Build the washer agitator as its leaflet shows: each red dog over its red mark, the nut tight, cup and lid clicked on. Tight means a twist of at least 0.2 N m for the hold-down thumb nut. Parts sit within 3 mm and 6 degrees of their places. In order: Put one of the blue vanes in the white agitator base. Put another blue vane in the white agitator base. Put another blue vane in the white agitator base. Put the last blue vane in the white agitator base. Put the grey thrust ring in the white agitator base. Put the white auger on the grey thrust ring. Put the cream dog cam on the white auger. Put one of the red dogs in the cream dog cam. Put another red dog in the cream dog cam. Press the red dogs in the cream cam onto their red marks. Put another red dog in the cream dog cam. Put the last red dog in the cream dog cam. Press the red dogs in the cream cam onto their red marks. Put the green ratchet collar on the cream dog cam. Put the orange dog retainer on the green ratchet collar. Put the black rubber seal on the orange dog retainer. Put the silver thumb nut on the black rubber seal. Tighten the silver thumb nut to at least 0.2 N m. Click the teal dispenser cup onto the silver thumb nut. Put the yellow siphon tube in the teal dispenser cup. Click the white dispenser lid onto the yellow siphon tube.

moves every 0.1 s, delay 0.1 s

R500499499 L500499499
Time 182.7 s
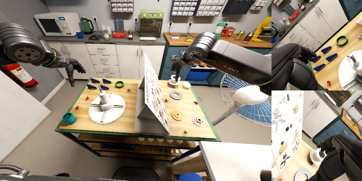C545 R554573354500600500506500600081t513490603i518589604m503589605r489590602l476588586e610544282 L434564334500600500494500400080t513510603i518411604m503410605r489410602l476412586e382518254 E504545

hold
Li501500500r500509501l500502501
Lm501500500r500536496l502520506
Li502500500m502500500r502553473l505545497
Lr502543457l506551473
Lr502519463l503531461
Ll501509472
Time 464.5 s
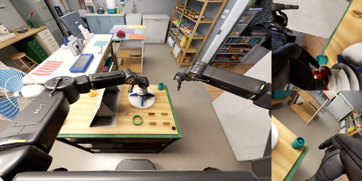C548 R570609361500600500500500600061t513489603i512589604m506537562r492534556l482532550e616556277 L515622365502589546400504497015t513480605i513441605m505464561r491465554l482468549e430566308 E500549

L512499493l500499501e509498502
L512499497r500501501e512498503
L510499500
L508499502
L506499502
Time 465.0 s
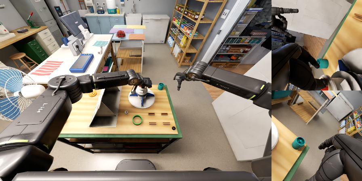C548 R570609361500600500500500600061t513489603i512589604m506537562r492534556l482532550e616556278 L520622365502589546400504497015t513480605i513441605m505463562r491466556l482467550e433566308 E500549

L505499502
L503499502
hold
hold
hold
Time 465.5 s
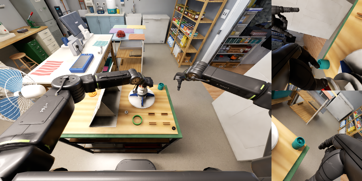C548 R570609361500600500500500600061t513489603i512589604m506537562r492534556l482532550e616556278 L522621366502589546400504497015t513480605i513441605m505463562r491466556l482467550e435566309 E500549

hold
hold
L498500499
hold
hold
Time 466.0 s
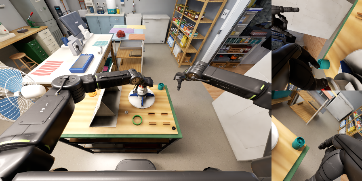C548 R570609361500600500500500600061t513489603i512589604m506537562r492534556l482532550e616556278 L522622366502589546400504497015t513480605i513441605m505463562r491466556l482467550e435566309 E500549

L499499499
hold
hold
hold
L499499499
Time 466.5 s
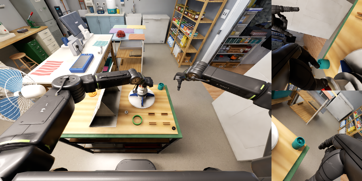C548 R570609361500600500500500600061t513489603i512589604m506537562r492534556l482532550e616556278 L522622366502589546400504497015t513480605i513441605m505463562r491466556l482467550e436566309 E500549

hold
hold
hold
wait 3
L498499499
hold
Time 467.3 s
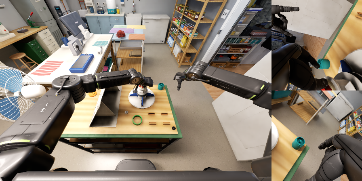C548 R570609361500600500500500600061t513489603i512589604m506537562r492534556l482532550e616556278 L522622366502589546400504497015t513480605i513441605m505463562r491466556l482467550e436566309 E500549

hold
L499499499
hold
hold
L500499497
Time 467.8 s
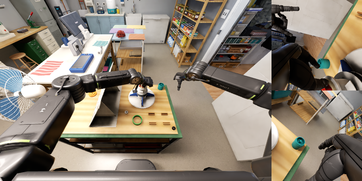C548 R570609361500600500500500600061t513489603i512589604m506537562r492534556l482532550e616556278 L521621366502589546400504497015t513480605i513441605m505463562r491466556l482467550e436566309 E500549

L500498496
L500493496
L499487497
L499478498
L499473498
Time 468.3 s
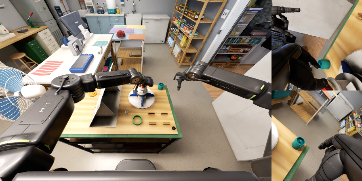C548 R570609361500600500500500600061t513489603i512589604m506537562r492534556l482532550e616556278 L522619366502589546400504497015t513480605i513441605m505463562r491466556l482467550e435564309 E500549

L499478498
L499487498
L499494499
hold
hold
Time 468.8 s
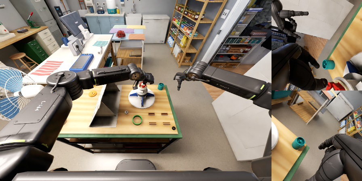C548 R570609361500600500500500600061t513489603i512589604m506537562r492534556l482532550e616556278 L522613366502589546400504497015t513480605i513441605m505463562r491466556l482467550e434562309 E500549

hold
L492501502497497506500
L486503506493493511500
L481506509491491515500
L481508509490490516500
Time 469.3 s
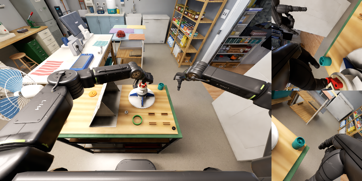C548 R570609361500600500500500600061t513489603i512589604m506537562r492534556l482532550e616556278 L517614368489591539401492490015t513480605i513441605m505463562r491466556l482467550e437560310 E500549

L484510507492492514500
L488510504494494510500
L493507502
hold
hold
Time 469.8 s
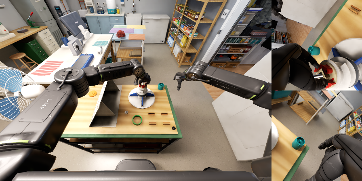C548 R570609361500600500500500600061t513489603i512589604m506537562r492534556l482532550e616556277 L513618370477592532403481485015t513480605i513441605m505463562r491466556l482467550e442559310 E500549

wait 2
L498501498
L498502498
L498503498
L498503498e502499500
hold
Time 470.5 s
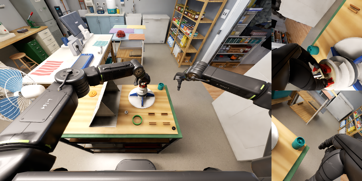C548 R570609361500600500500500600061t513489603i512589604m506537562r492534556l482532550e616556278 L513619369476592532403481485015t513480605i513441605m505463562r491466556l482467550e442559310 E500549

L499500497
L499500497
L499500497
hold
hold
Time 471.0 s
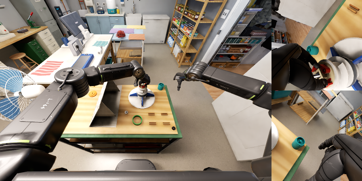C548 R570609361500600500500500600061t513489603i512589604m506537562r492534556l482532550e616556278 L513619369477592532403481484015t513480605i513441605m505463562r491466556l482467550e442559311 E500549

hold
hold
L499500498
L499500497
Li500500501
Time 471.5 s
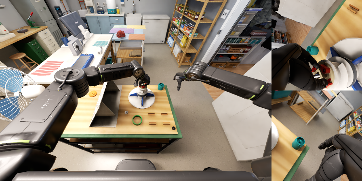C548 R570609361500600500500500600061t513489603i512589604m506537562r492534556l482532550e616556278 L513619369477592532403481484015t513480605i513441605m505463562r491466556l482467550e442559311 E500549

hold
hold
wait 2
L498500498
L498500497
Li501500500
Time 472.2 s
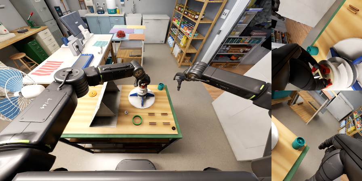C548 R570609361500600500500500600061t513489603i512589604m506537562r492534556l482532550e616556278 L513619368477592532403481485015t513480605i512441606m505463562r491466556l482467550e441559311 E500549

Li501500499
hold
hold
hold
hold
L499498499
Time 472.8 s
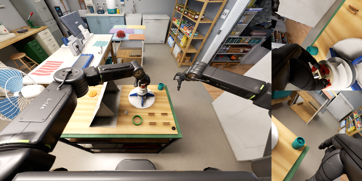C548 R570609361500600500500500600061t513489603i512589604m506537562r492534556l482532550e616556278 L513619368477592532403481485015t513480605i513441605m505463562r491466556l482467550e441559310 E500549

L499496499i499500500
L499493499
L497491498500500499500
L489492497501502494500
L479496496501504489500
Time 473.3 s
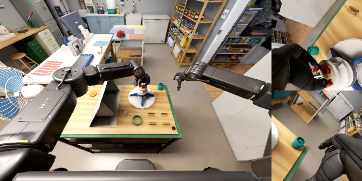C548 R570609361500600500500500600061t513489603i512589604m506537562r492534556l482532550e616556277 L512617368478592532403482485015t513480605i512441605m505463562r491466556l482467550e439558310 E500549

L471499496501505487500
L466501499501504488500
L466503504500503492500
L470505508
L480508508500501498500
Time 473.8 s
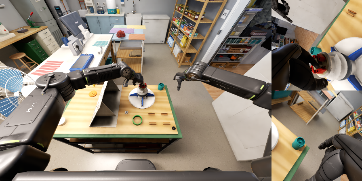C548 R570609361500600500500500600061t513489603i512589604m506537562r492534556l482532550e617556278 L501618369493594534401496490015t513480605i512441605m505463562r491466556l482467550e425563307 E500549

L489510506
L496508503
L498504500
hold
hold
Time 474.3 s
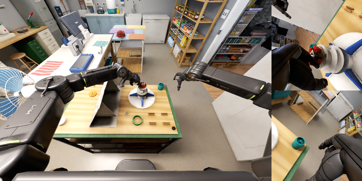C548 R570609361500600500500500600061t513489603i512589604m506537562r492534556l482532550e616556277 L499621371494594534401497490015t513480605i512441605m505463562r491466556l482467550e424565306 E500549

L499500499
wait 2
L499499504496498497500
L499499510491496494500
L501500514488495492500
L504500515487494491500
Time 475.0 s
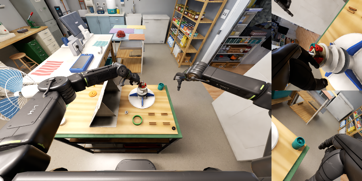C548 R570609361500600500500500600061t513489603i512589604m506537562r492534556l482532550e617556278 L499621374498597524401501486015t513480605i512441605m505463562r491466556l482467550e427567307 E500549

L507500511490496493500
L508500506
L506499501
L503499498
L501499497
